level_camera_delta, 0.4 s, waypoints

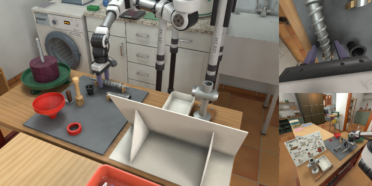R -190 679 1055, 0 100 0, -42 0 -91, 54. Base. Camera 1558, -1 58 81, 100 1 0

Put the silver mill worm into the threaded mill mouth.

R500500500500500500456
